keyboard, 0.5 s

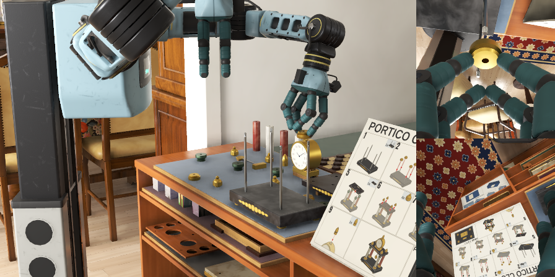R 8 179 1231, 0 100 0, 1 0 100, 112, tips 19 -66 131, 19 66 131, -19 66 131, -19 -66 131. L 197 367 1514, -28 94 -21, 60 0 -80, 21, tips 19 18 132, 19 -19 131, -19 -7 128, -19 7 128. Base. Camera 603, -1 25 97, 100 2 0

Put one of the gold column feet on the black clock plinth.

L> d9 f8 w8 x15 thumb 0 2 0 index 0 -1 0 middle 0 -1 1 ring 0 1 0
